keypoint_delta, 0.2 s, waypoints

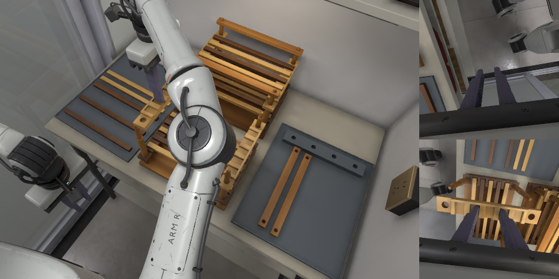R -89 565 477, 6 100 -5, 49 1 87, 46. L -308 749 246, 0 100 0, -52 0 -85, 24. Base. Camera 846, 3 86 51, 100 -4 0

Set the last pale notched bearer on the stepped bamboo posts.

R477506510504501510494500493 L500500500 B500500500
